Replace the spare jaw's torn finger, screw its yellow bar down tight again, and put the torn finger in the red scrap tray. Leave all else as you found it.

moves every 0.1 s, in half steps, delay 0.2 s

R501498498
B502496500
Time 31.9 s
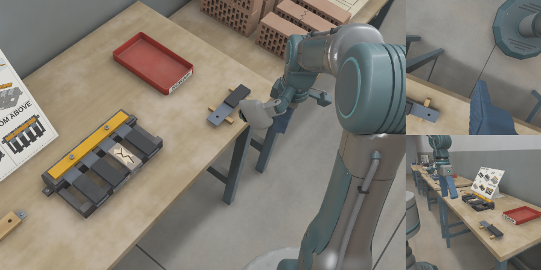C556 R562720408500600501448501415090e561595334

B508486500
R500498500 B516472500
B523459500
B527452500
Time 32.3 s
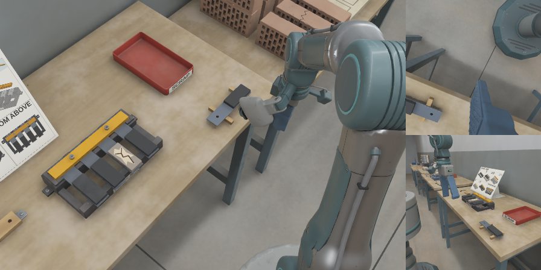C556 R562719414500600501448501415090e561595340

B528449500
B527452500
B523459500
B517470499
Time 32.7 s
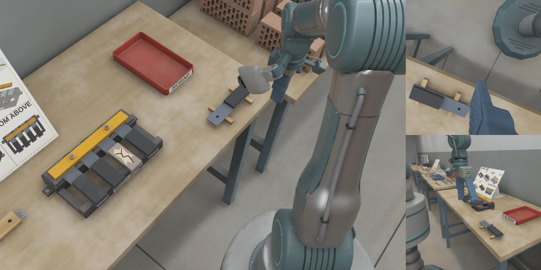C556 R563720438500600500448500415090e562596364

B509484499
hold
hold
hold
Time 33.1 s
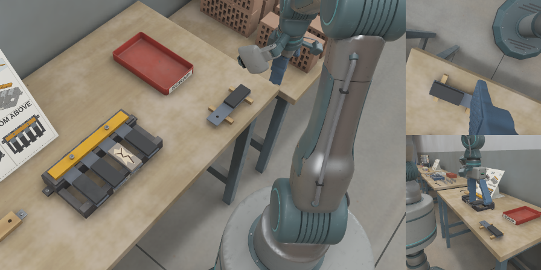C556 R564720448500600500448500415090e562595372

hold
hold
hold
hold
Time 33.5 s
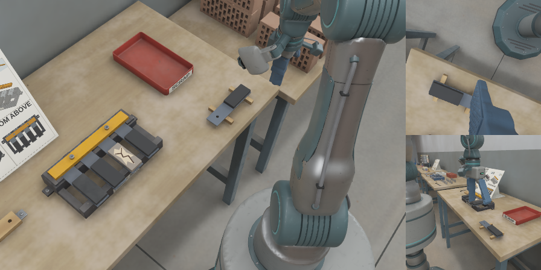C556 R564720447500600500448500415090e562595373

R476502494
R448506491500502500500
R413512485
R392514483500504500500
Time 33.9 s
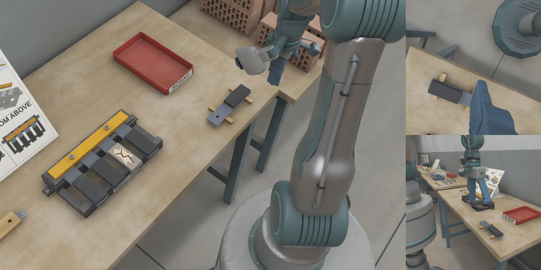C556 R558721446500600500447500415090e560596373

R379516482
R378518482501504502500
R375518481501504502500
R375516481501504502500
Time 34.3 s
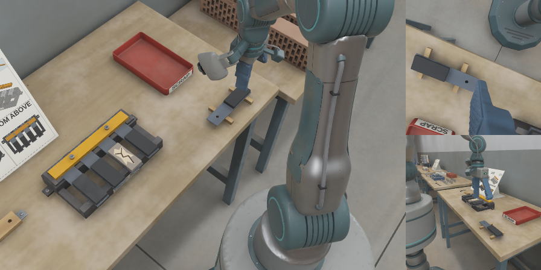C556 R538724444501600500446501416090e554596374

R373516482
R374518483501504504500
R374518483
R373518482501504502500
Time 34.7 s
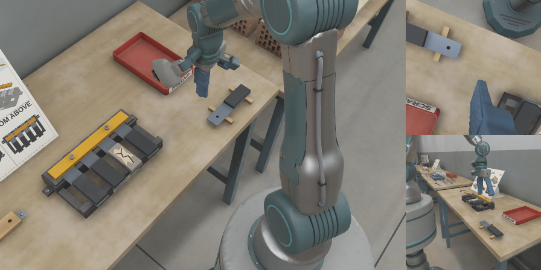C556 R508729440501600500443501418090e540600377

R373518482501504502500
R373518482
R376516483499504504500
R374518483
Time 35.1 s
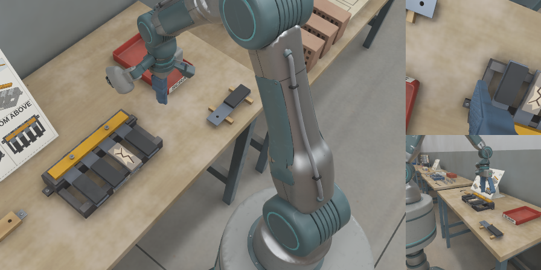C556 R482733436502600501441501419090e526606380

R371518482501504502500
R373522482501504502500
R388530484
R413536490501502504500
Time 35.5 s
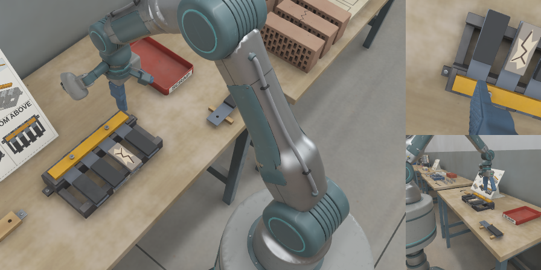C556 R458737433501600500439501421090e515612382

R448534493
R479526497
R496514499
hold
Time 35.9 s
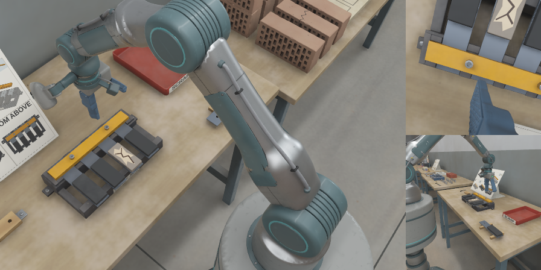C556 R443745431501600500438501422090e503622384

hold
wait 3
R504496499
hold
hold
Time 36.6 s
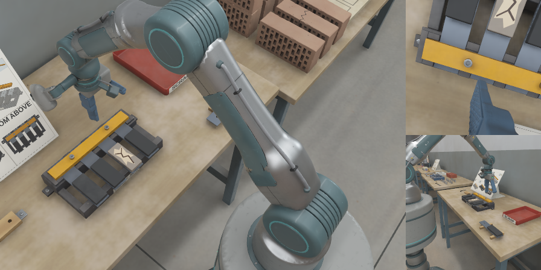C556 R442745431500600500438500422090e502623384

R501496498
hold
R501500498
R503514497
R505530497
R506544498499502498500
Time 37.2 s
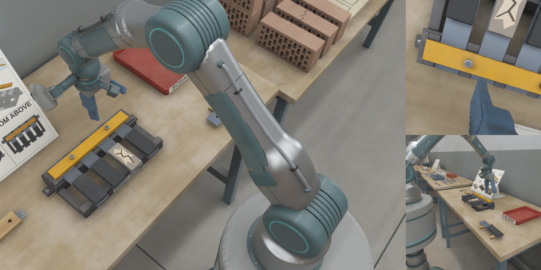C556 R443745431500600500438500422090e502623384

R506546498
R504540499
R504528499501500502500
R510514508
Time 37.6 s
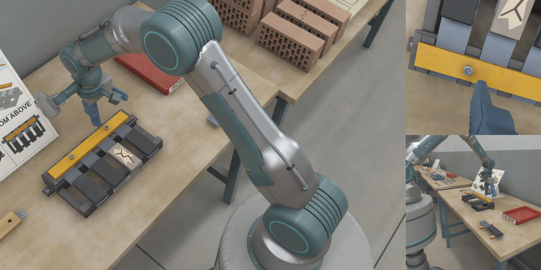C556 R443755431501600500437500422090e499627387

R520504511
R540498494
R558498470
R548496463
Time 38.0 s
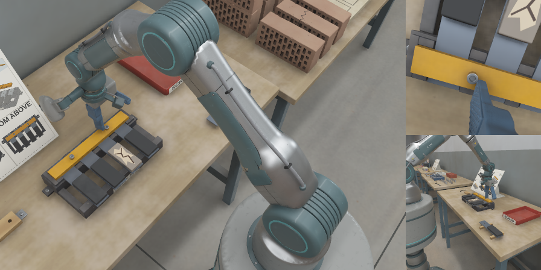C556 R445758432499600500437499422090e500627388

R518496473
R470496506
R447500533
R466500538
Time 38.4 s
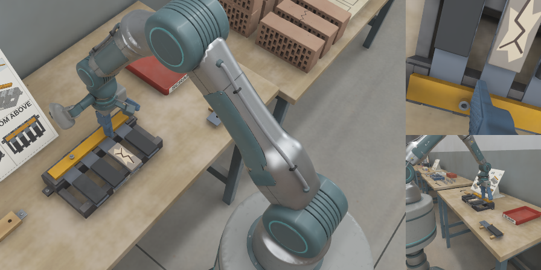C556 R451757427499600500437500422090e501625386

R504498524
R542496493
R562496469
R551496464
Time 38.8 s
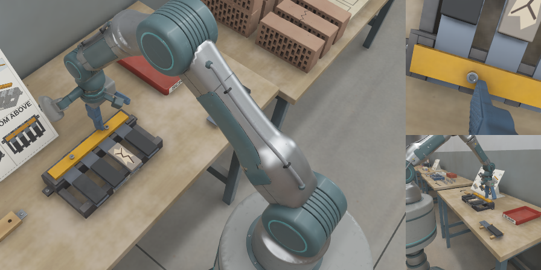C556 R444758433500600500437500422090e499628388

R514496476
R471498508
R448500530
R468500535
